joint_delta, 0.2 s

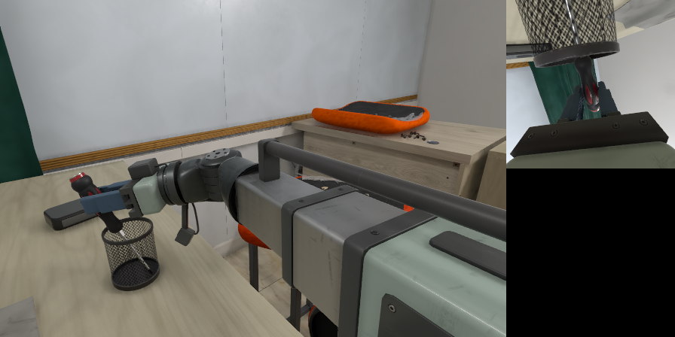R joints -81 88 57 88 77 -56 -84, -10 782 927, -72 67 -21, -68 -73 0, 29. Camera -79 277 1133, 58 74 -34, 78 -62 -2

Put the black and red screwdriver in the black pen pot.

R500500500500499501498471
